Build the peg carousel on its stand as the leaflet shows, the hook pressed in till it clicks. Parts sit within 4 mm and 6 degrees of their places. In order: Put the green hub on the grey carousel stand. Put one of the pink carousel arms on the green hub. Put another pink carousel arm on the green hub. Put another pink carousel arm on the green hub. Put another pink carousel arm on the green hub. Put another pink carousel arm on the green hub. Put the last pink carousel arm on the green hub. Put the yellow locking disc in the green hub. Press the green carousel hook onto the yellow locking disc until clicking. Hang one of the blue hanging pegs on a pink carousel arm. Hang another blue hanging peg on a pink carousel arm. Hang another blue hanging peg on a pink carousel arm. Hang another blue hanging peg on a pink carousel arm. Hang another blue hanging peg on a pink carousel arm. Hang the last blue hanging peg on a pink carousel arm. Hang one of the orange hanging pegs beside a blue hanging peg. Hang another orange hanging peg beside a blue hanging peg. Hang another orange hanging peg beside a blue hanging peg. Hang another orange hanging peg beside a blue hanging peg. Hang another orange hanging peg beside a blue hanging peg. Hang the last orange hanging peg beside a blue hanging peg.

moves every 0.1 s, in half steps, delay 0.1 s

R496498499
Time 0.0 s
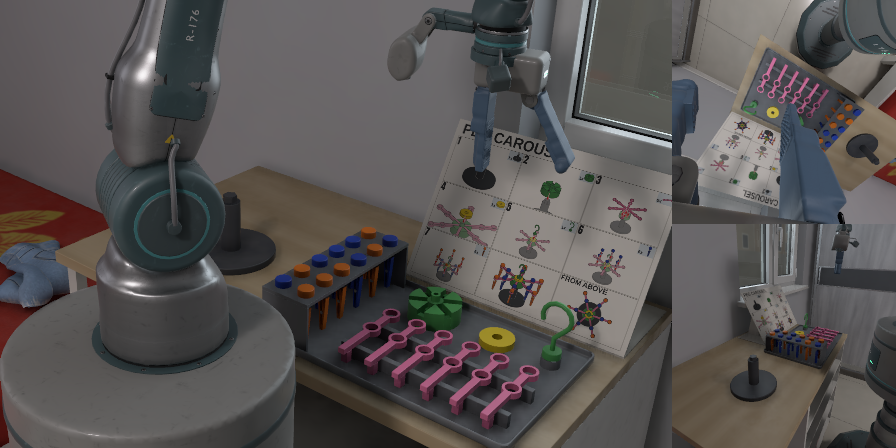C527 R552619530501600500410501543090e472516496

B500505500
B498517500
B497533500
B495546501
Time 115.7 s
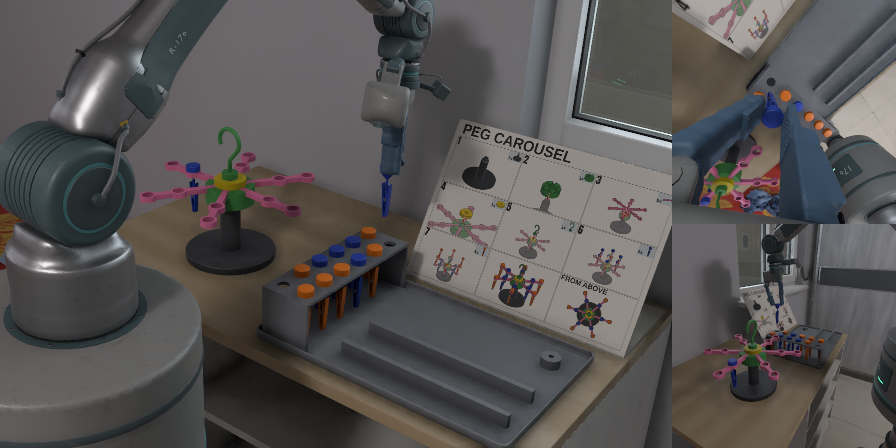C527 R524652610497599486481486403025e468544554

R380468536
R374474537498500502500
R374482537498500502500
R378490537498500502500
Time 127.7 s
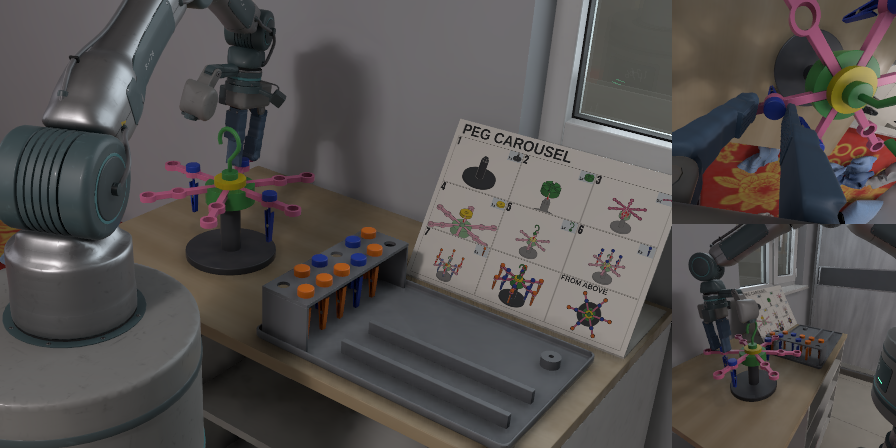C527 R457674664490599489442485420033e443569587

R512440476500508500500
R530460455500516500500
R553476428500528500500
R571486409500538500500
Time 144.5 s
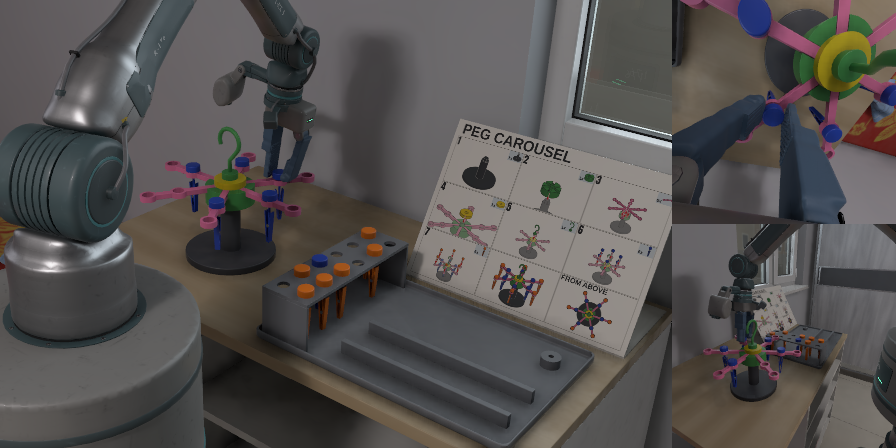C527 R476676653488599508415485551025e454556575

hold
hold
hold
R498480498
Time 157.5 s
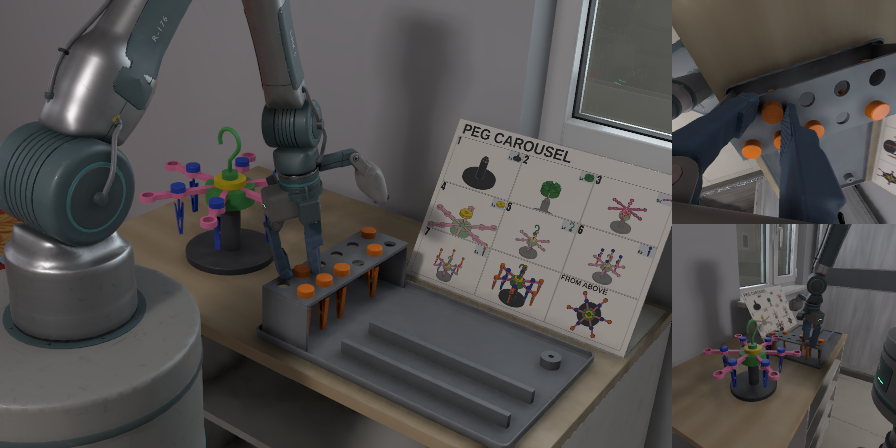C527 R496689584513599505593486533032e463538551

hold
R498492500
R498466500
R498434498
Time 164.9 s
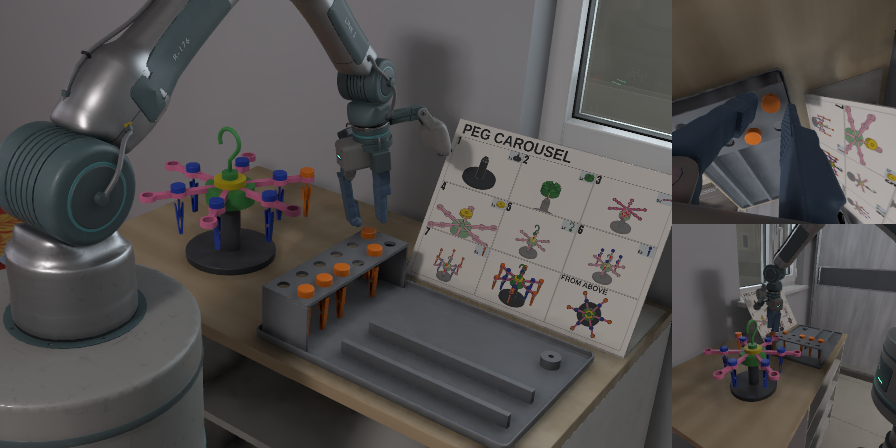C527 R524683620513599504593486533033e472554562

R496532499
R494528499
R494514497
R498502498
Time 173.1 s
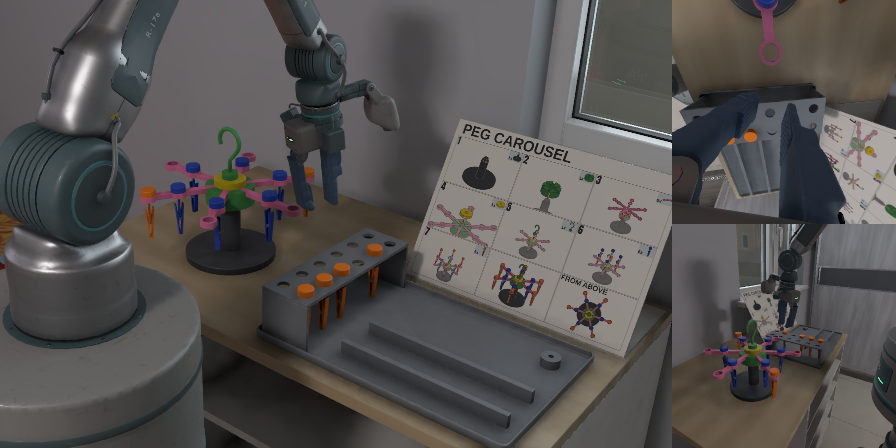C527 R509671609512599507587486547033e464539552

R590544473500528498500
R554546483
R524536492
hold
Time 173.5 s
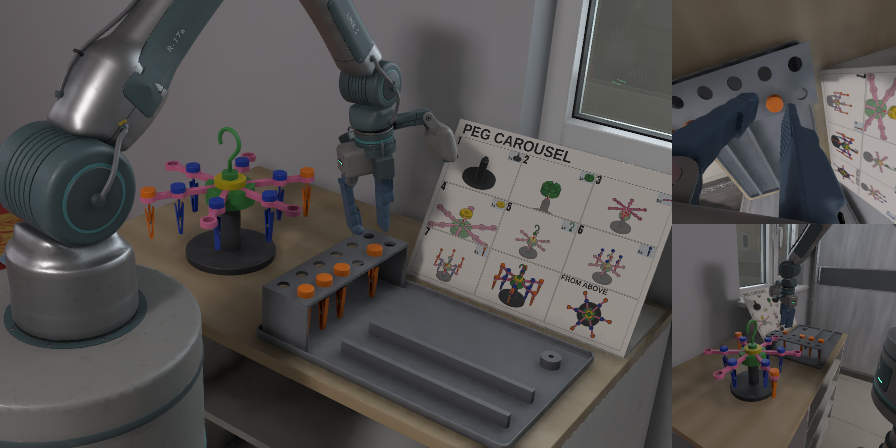C527 R526681604512599505594487533033e474547554

R500500500
hold
hold
hold
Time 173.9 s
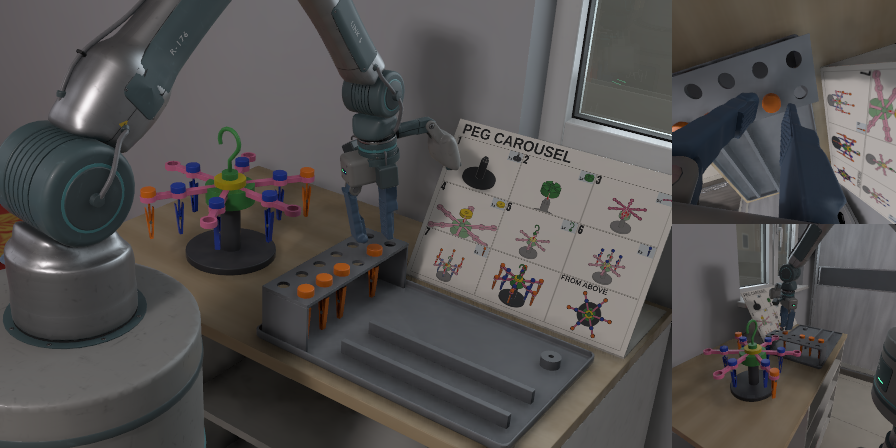C527 R526682604513599505593486533033e474547554

hold
R494498501
hold
hold
hold
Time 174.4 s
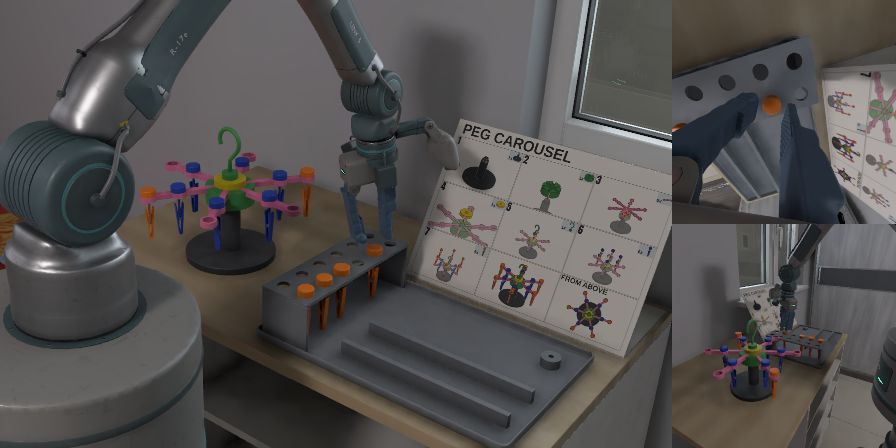C527 R526682604513599505593486533033e474547554

R500510498
R502524498
R500532498
R496528499
R494516499500500500500
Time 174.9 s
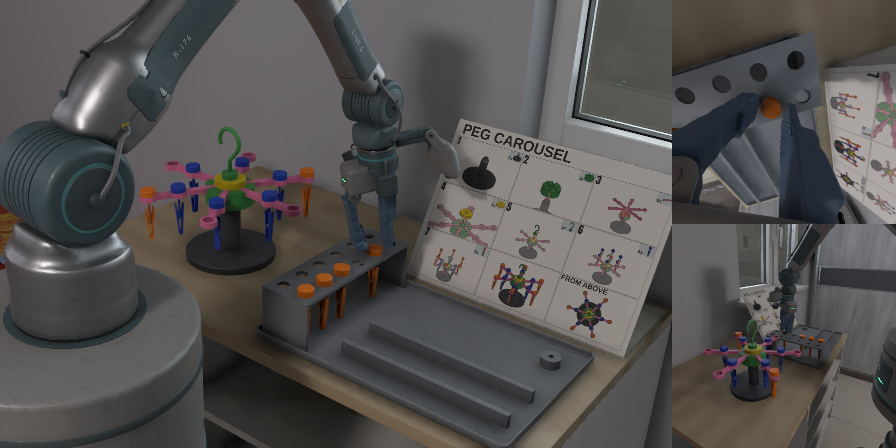C527 R526687604513599505593486533033e476551556

hold
hold
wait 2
R498496500500500500490
hold
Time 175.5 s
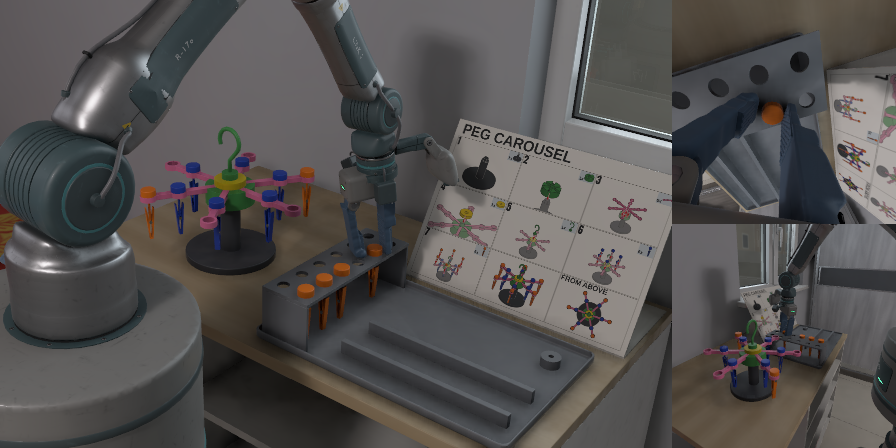C527 R526689604513599505593486533033e476551556

hold
hold
R498480498
R498450498
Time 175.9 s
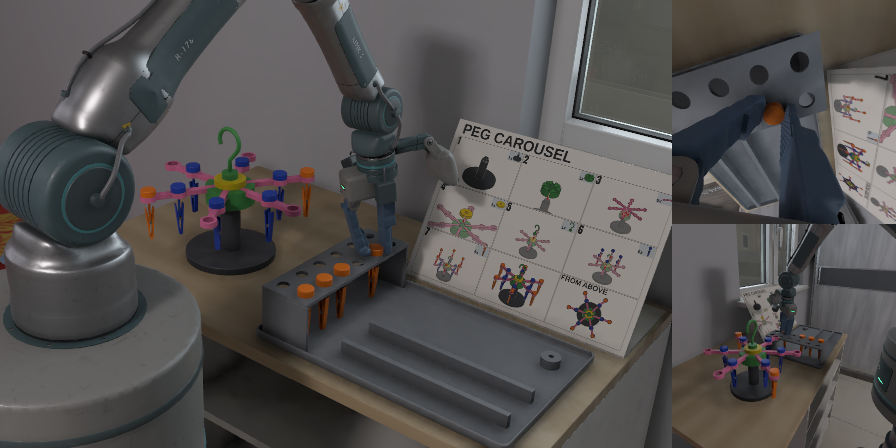C527 R526688604513599505593487533024e476550556

R498418500
R498400500
R498392500
R498390500
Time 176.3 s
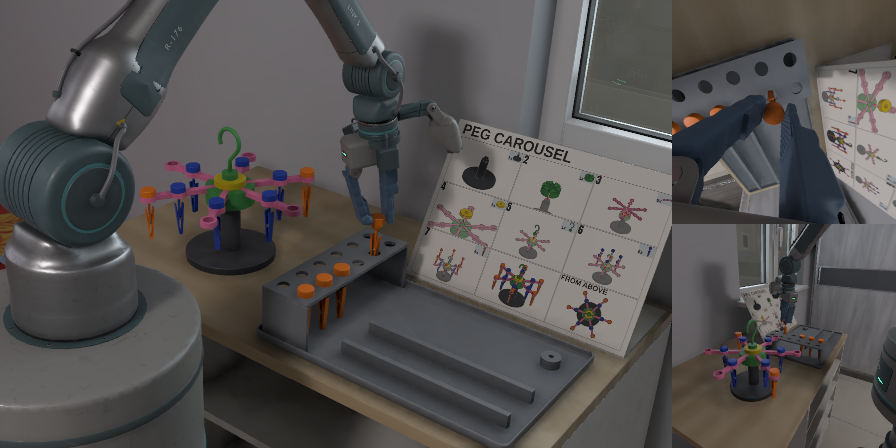C527 R526668604513599505593486533024e469540549

R487402504
R469424513
R443442526498500498500
R414452540
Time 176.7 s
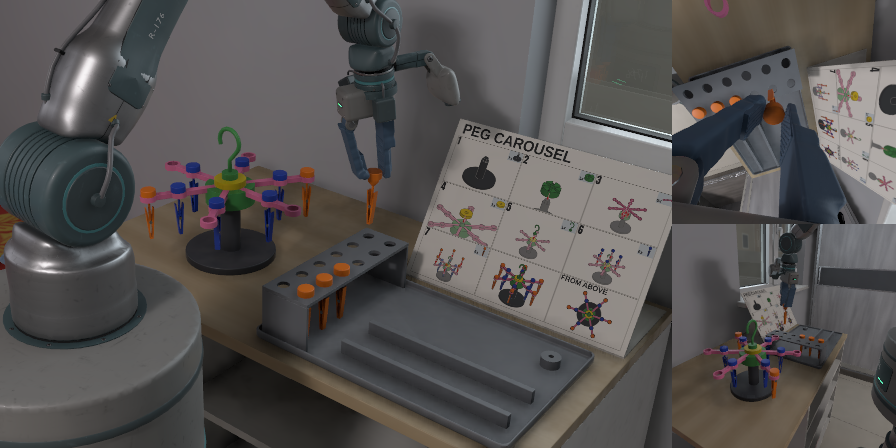C527 R520651607513599505593486533024e461533544

R394462546501500496500
R388474549
R396490547500500498500
R414506540
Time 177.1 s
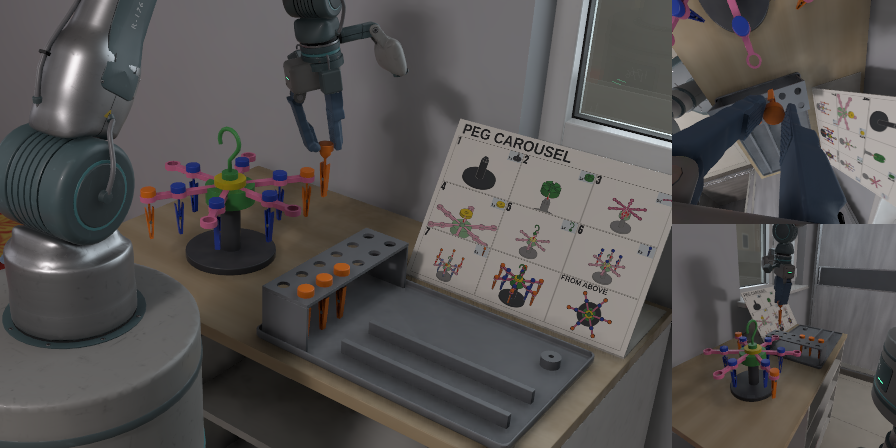C527 R498646617516599505593483533024e449529545

R441522526
R472534511
R491530503
R498514500502500500500
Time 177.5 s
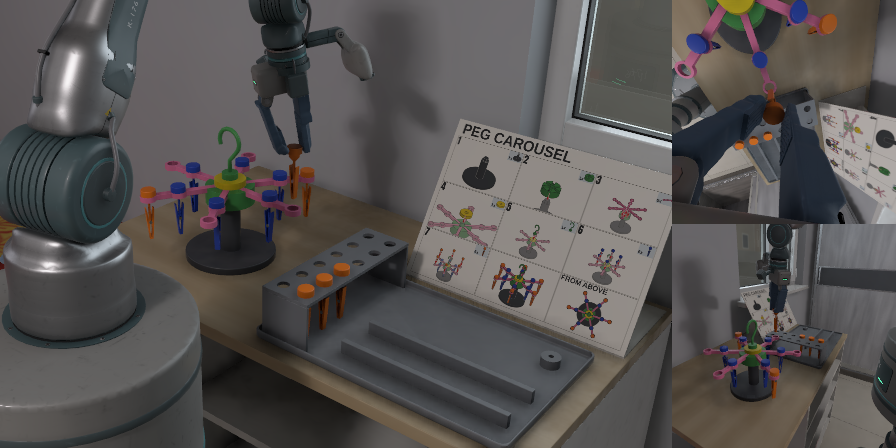C527 R490652621516599505593483533024e447531549

hold
hold
hold
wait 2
R501498496
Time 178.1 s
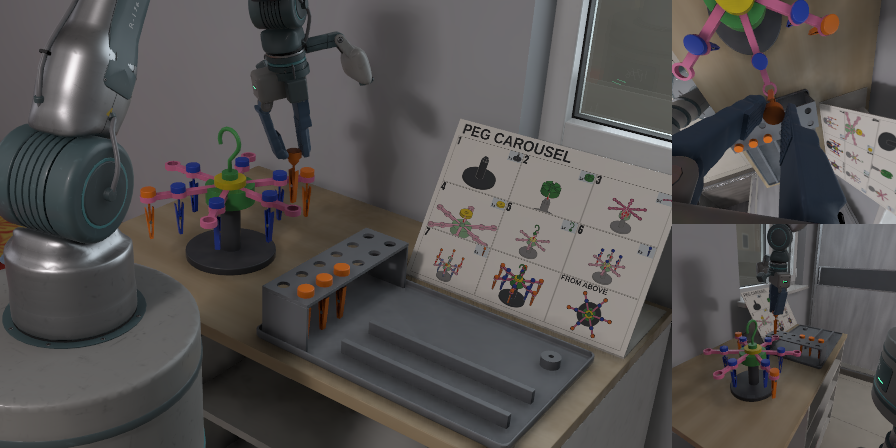C527 R490652621516599505593483533024e447531549

hold
R501498496
hold
hold
R498510500498502500500
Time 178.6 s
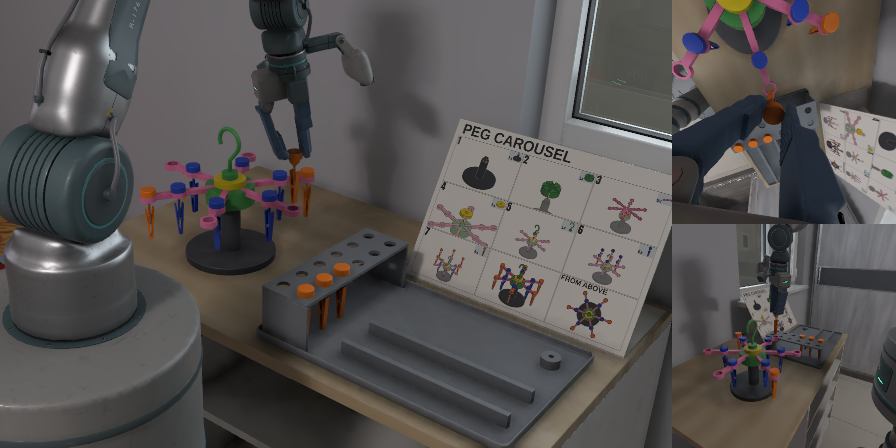C527 R490653621516599506593483532024e447530549

R498526502494502501500
R498548502
R500564500
R499572496
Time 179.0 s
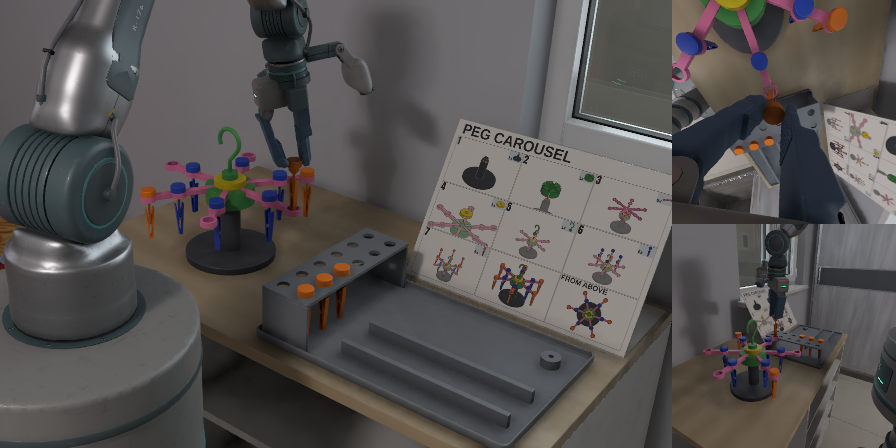C527 R490660621516599502593485532024e449535555

R499572496
R499558496
R501540496
R500518498
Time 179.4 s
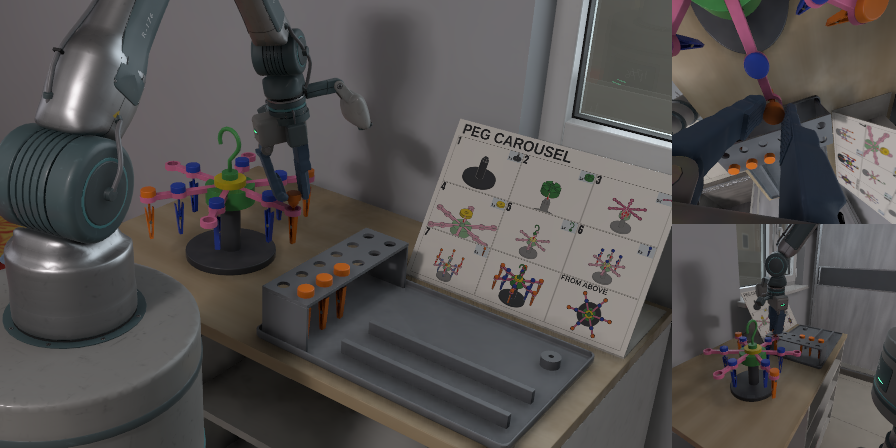C527 R490675621516599502593485532024e452541561

hold
hold
hold
hold
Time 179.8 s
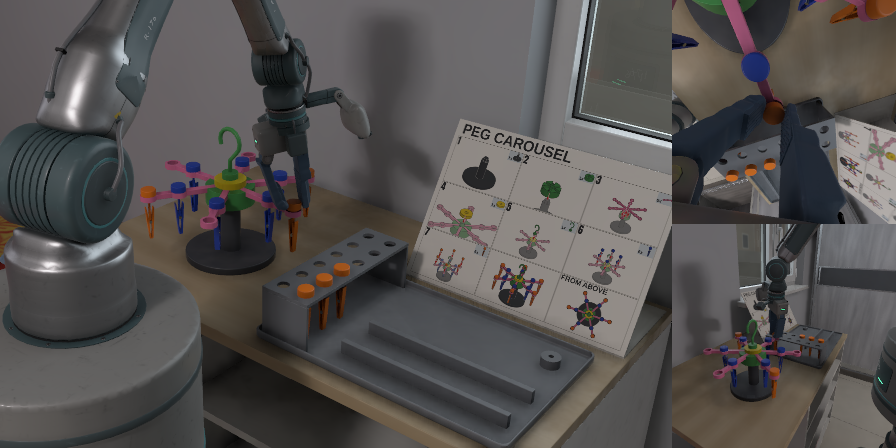C527 R490676621516599503593484532024e452541562

R498498498500500500509
hold
hold
hold
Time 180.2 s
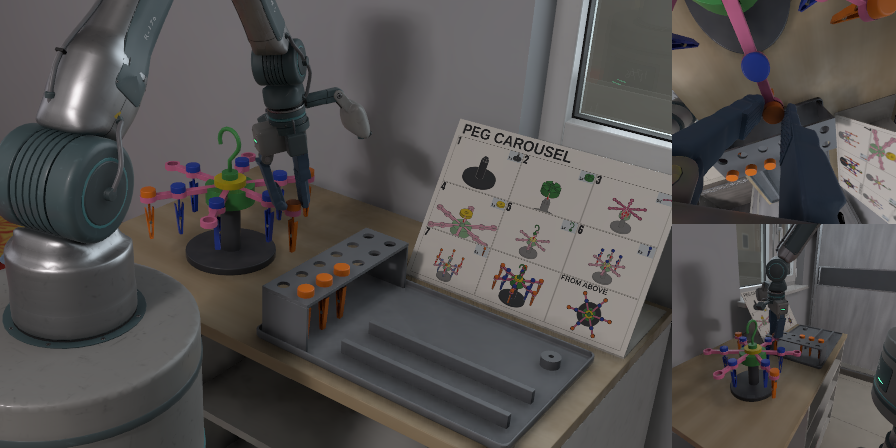C527 R490676621516599503593485532033e452541562

R500492498
R502468500
R503442496500498500500
R503444474500484500500
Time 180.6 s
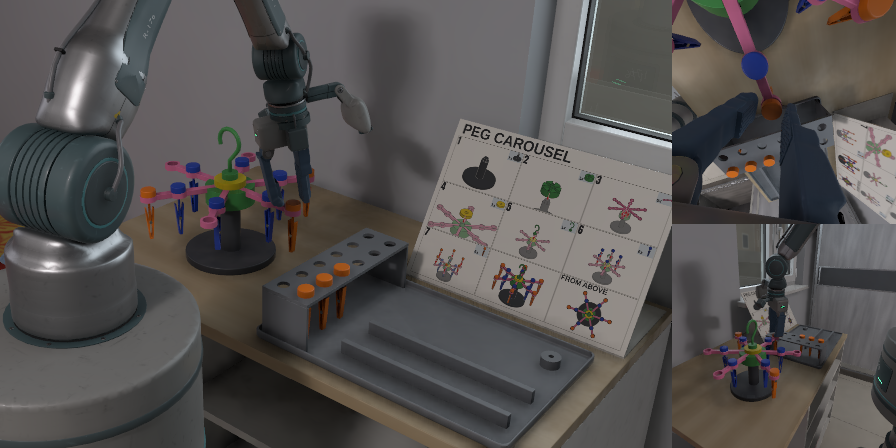C527 R490670621516599503593484533033e451538559

R502462445500466500500
R502486411502444502500
R502504385501426504500
R504516377501424504500
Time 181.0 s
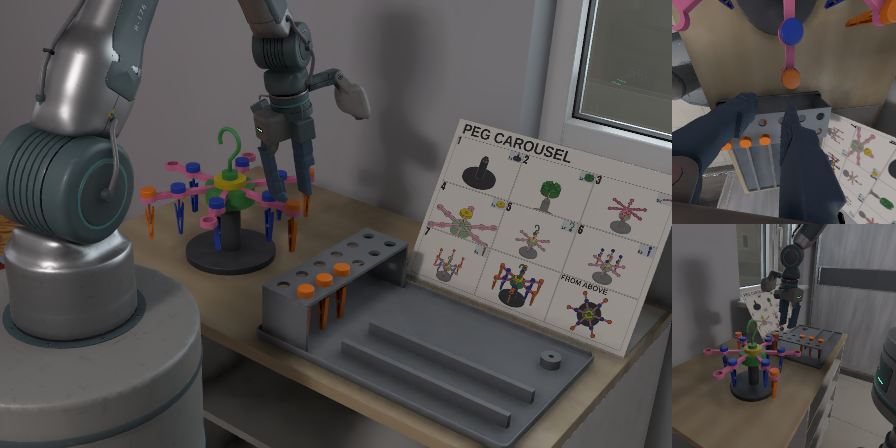C527 R491667604512599509575485565033e451530546

R504522387500428502500
R502528397500430502500
R501534405500432502500
R500538409500436502500
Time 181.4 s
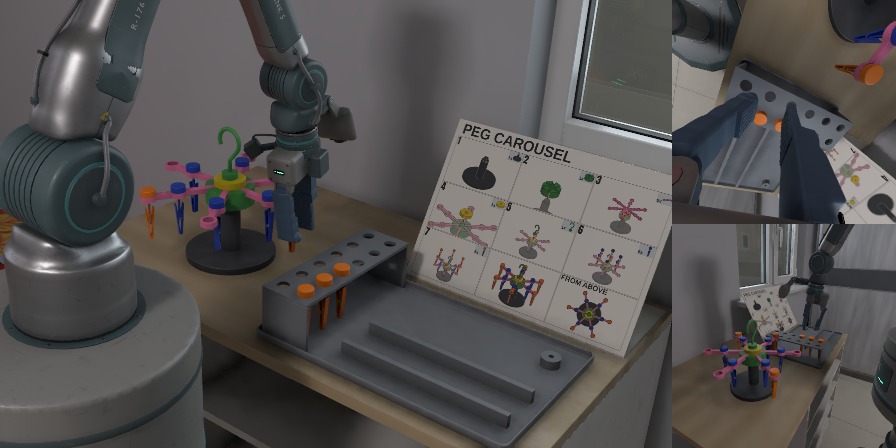C527 R492673582506599514533485593033e456527536

R498542429498452502500
R498544453498472502500
R498530477498486500500
R497512491
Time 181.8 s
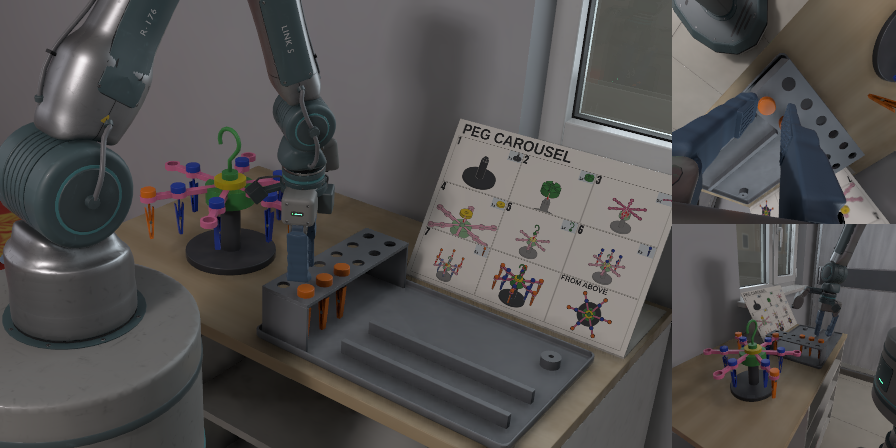C527 R493681571501599514510486599033e464530536

hold
hold
hold
hold
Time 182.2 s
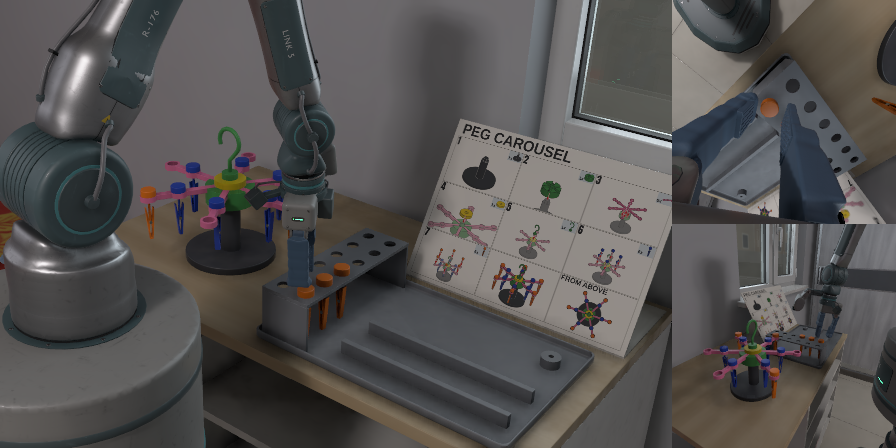C527 R493682571502599514510486599033e464530536

R496498499
hold
R496498499
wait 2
R500512500
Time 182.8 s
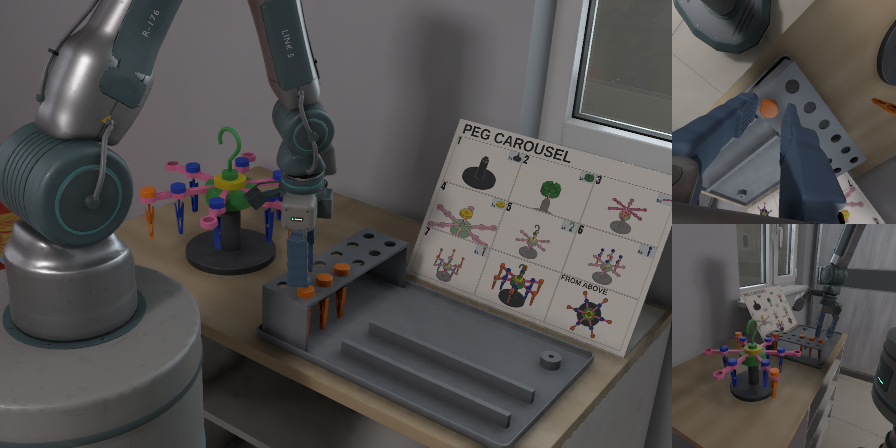C527 R493682571502599513510486599033e464530536

R502526498
R501534496
R499530496
R497516495
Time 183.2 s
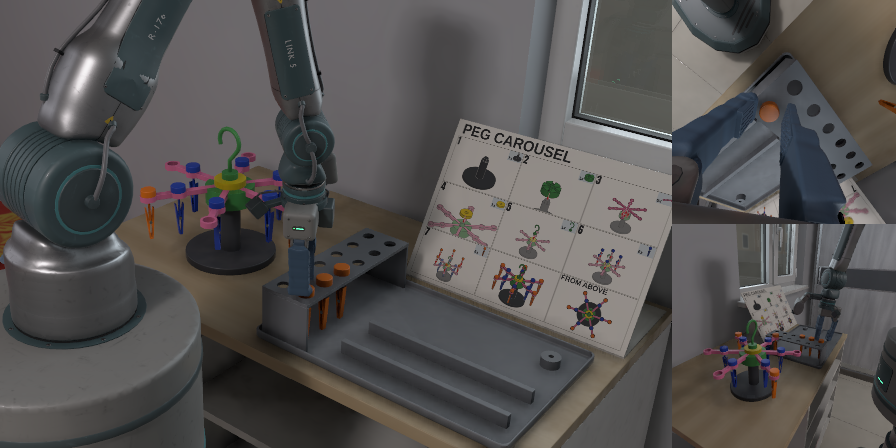C527 R493687570501599513510487599033e468535540

hold
R498498498
hold
R498500500500500500490
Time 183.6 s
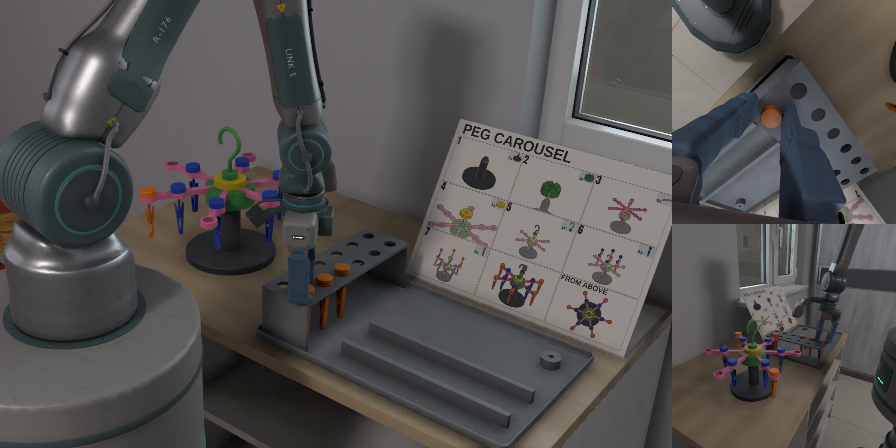C527 R493689570502599513510486599033e469535541

hold
hold
hold
R498492500
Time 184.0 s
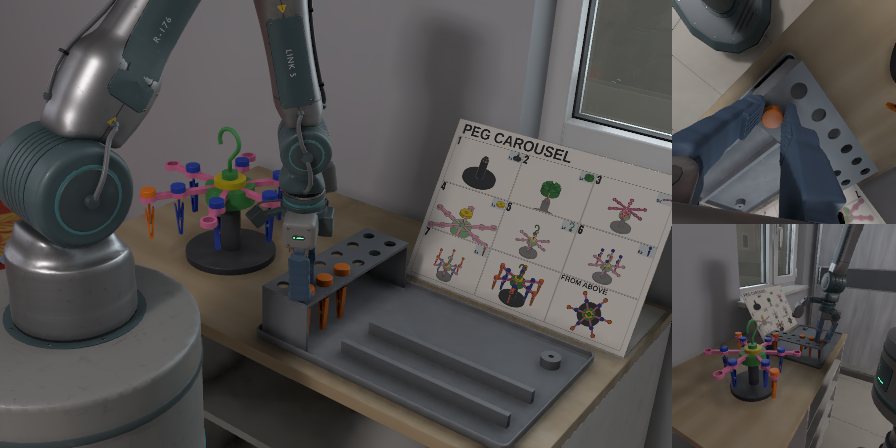C527 R493689570502599513510487599025e469535541

R496466499502500500500
R496434499
R498408498500500500500
R498396498
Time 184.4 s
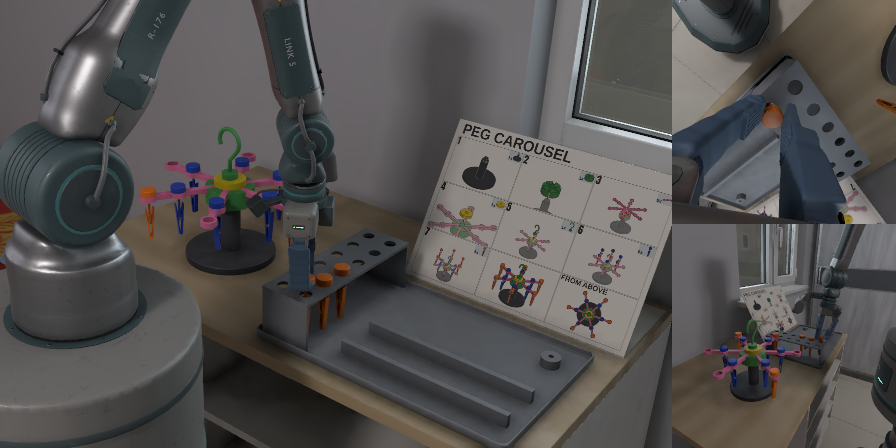C527 R493680570501599514510486599025e461528533

R500392498
R495394503
R484414522
R467434547
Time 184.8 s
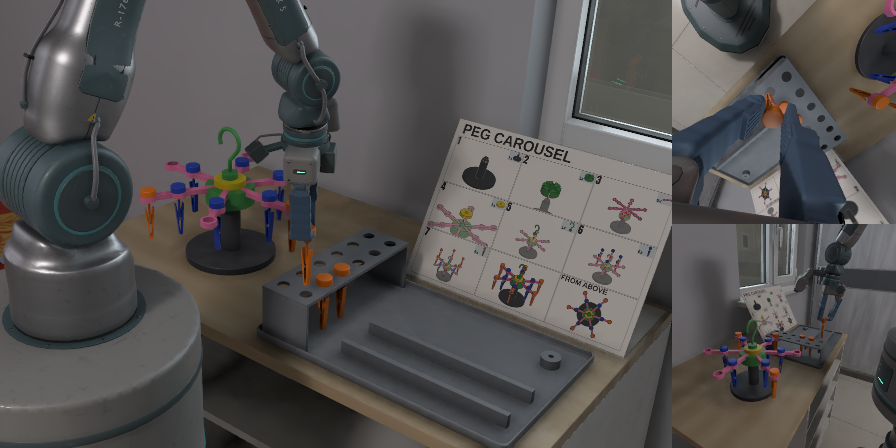C527 R493658571502599514510486599025e446519521

R450454578
R434462600
R426472609502500500500
R424478610
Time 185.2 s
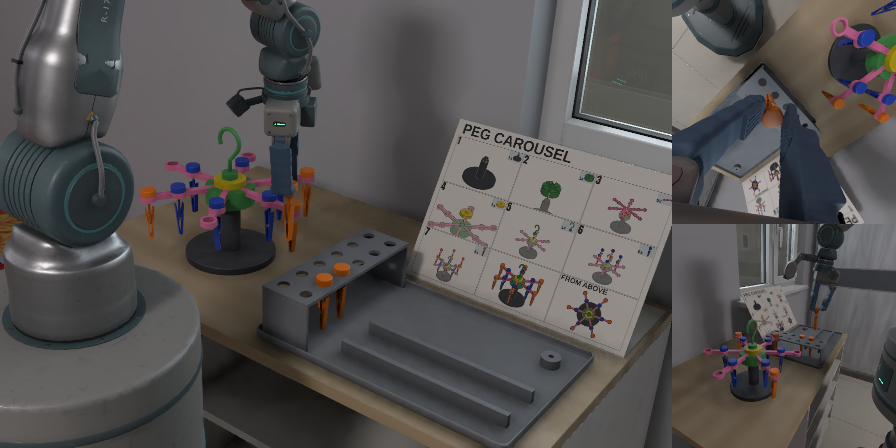C527 R481648588502599513510487599025e440519525

R421484612
R423486614
R423490614504498501500
R423492614
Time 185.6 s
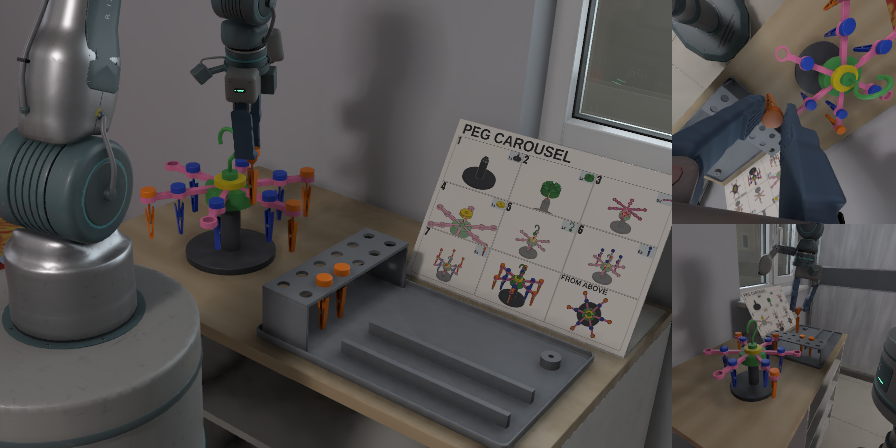C527 R465645612502599514510486599025e436522536

R423494614
R423496614
R423500614504500501500
R423502614
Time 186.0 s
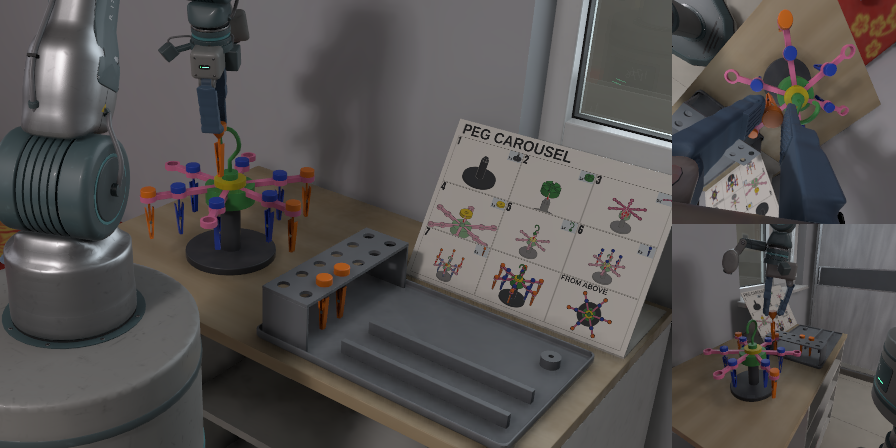C527 R449644636502599514509485598025e431528551

R423506614
R425510613
R433516602
R444520586
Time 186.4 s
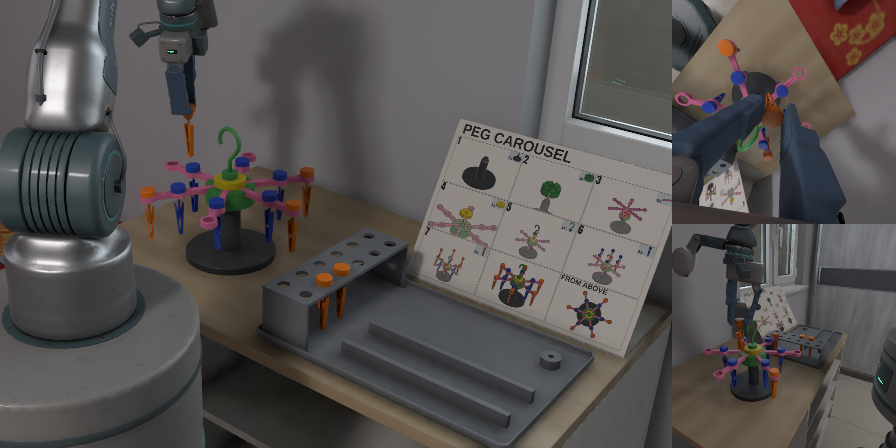C527 R432646660502599515510485598025e425540567

R464530555
R483536525
R497524506
R500506498504500501500
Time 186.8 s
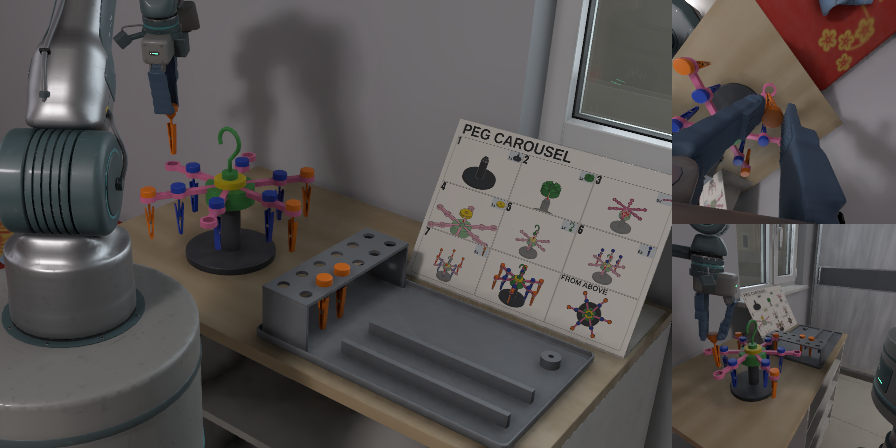C527 R426652670502599515510485598025e423547574

hold
hold
hold
hold
R503498496
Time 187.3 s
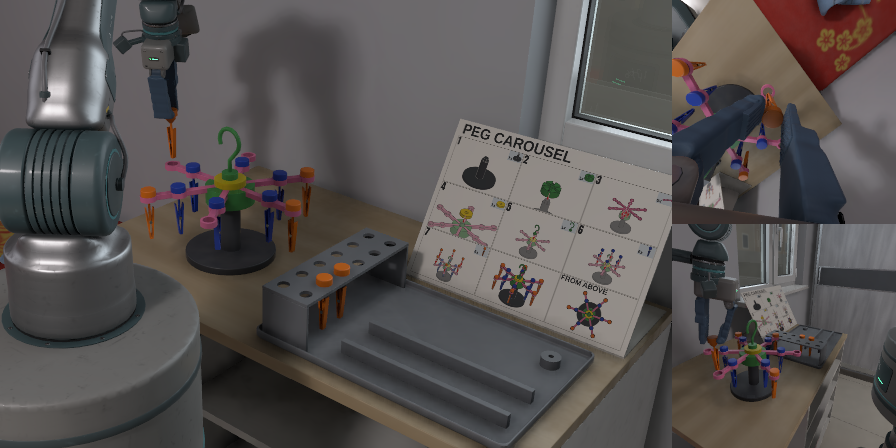C527 R426653670502599517510483598025e423546574

R505498495
hold
hold
hold
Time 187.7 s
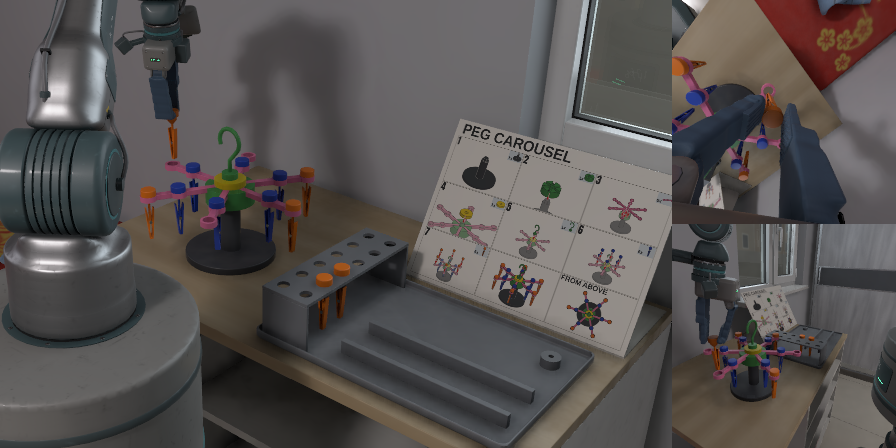C527 R426653670502599517510483598025e424546574

R499498496502502502500
R499500496501504504500
R501508496
R501522496500502502500
R501546496
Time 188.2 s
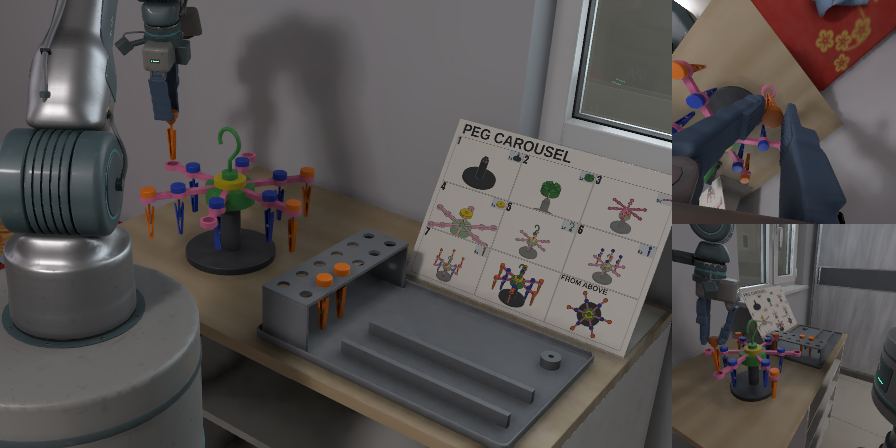C527 R426654670500599517512483598025e424547574

R501564496
R501574496
R501570496
R501558496
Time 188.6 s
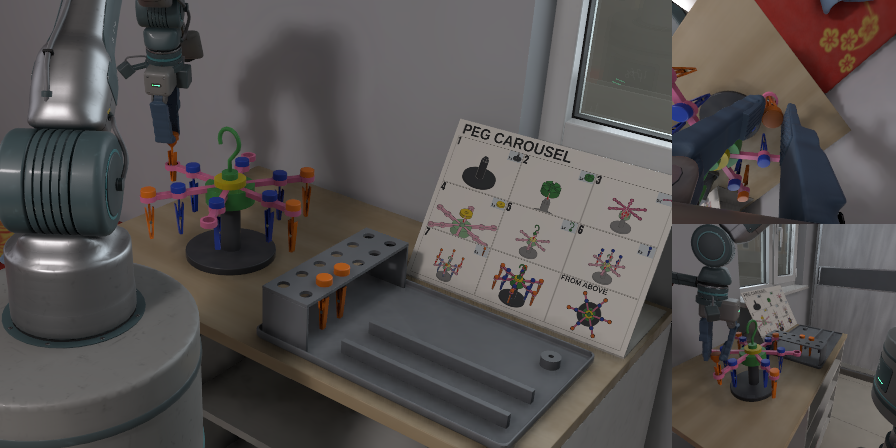C527 R426669670500599517512483598025e424553579

R501540496
R501518496
hold
R500496498
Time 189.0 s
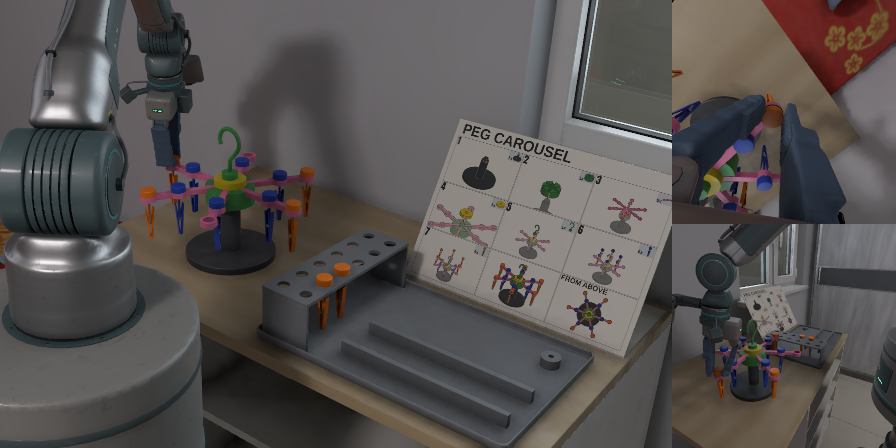C527 R426676669500599517512483598025e424556581

hold
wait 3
R500494498
hold
hold
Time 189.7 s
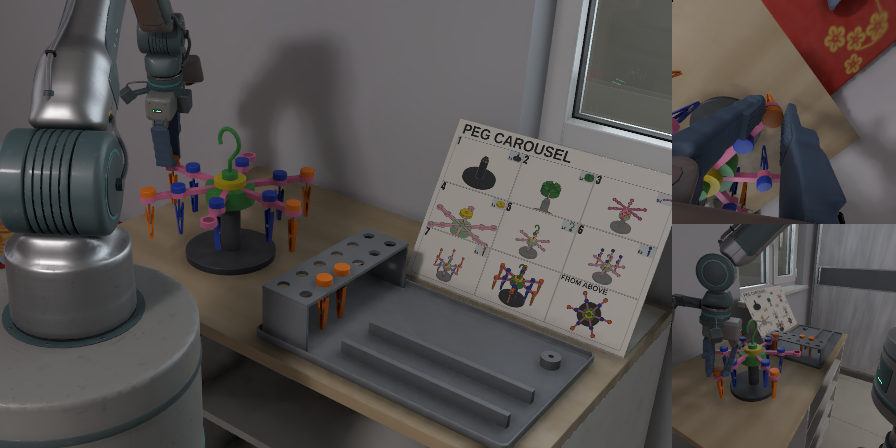C527 R426676670500599517512483598025e424556581

hold
R501498496500500500508
hold
hold
hold
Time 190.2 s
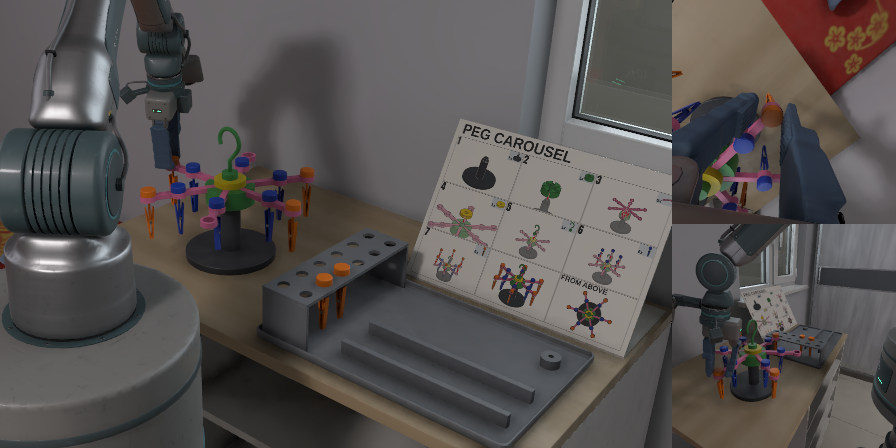C527 R426676669500599517512483598033e424556581

R502480498
R502452500
R506438489500498500500
R515452462500496500500
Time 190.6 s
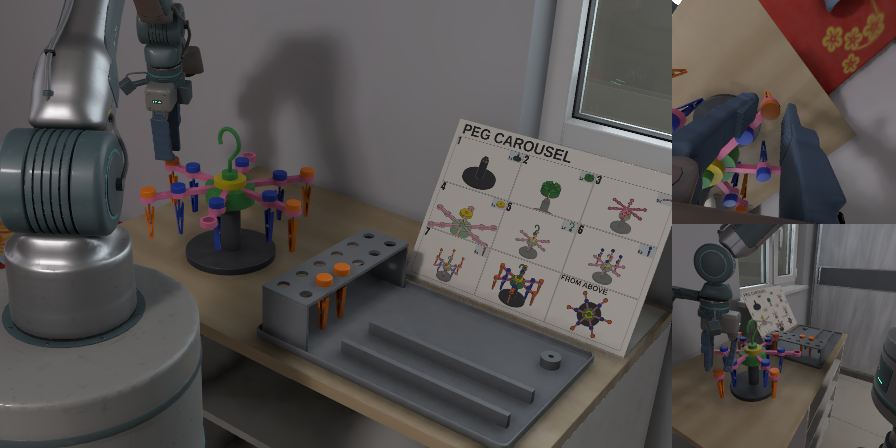C527 R426669669500599517512483598033e424552578

R531470430500494500500
R546482400500492500500
R555488384498490500500
R558492378498488500500
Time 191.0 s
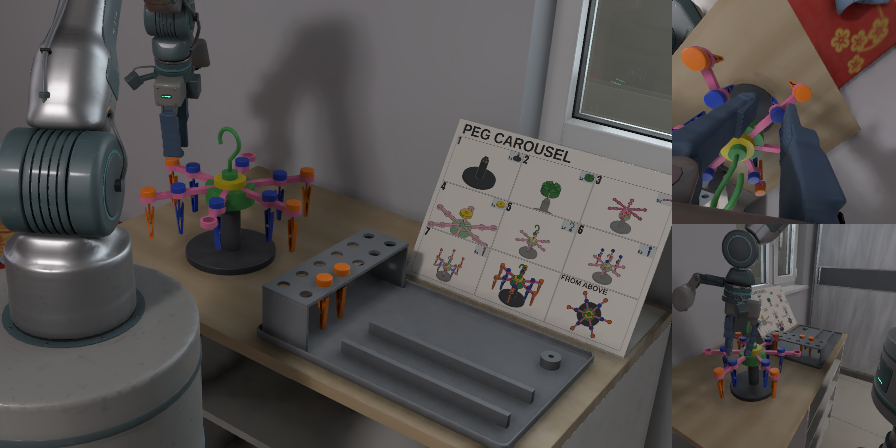C527 R435664651499599517506483598033e429540566

R562498379498488500500
R568502382498488500500
R575504385496488499500
R579506388496488499500
